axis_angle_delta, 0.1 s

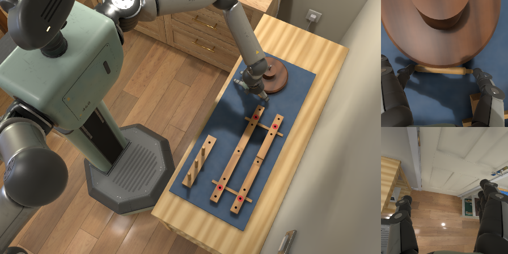R 446 -490 455, 74 -11 -67, 17 -92 34, 126, tips 0 -75 145, 23 74 147, 0 74 147, -23 74 147. L 485 506 26, 8 30 -95, 97 -23 0, 112, tips 0 66 145, 23 -101 130, 0 -64 146, -23 -101 130. Base. Camera 614 -245 1417, -19 30 -93, 86 51 -1

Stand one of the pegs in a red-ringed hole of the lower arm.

right position: 0.0 0.0 0.0
left position: 0.0 0.0 0.0; gripper: 9.6; thumb: 0.0 -0.3 0.1; index: 0.0 0.1 0.0; middle: 0.0 0.8 0.2; ring: 0.0 0.1 0.0
base: 0.0 0.0 0.0
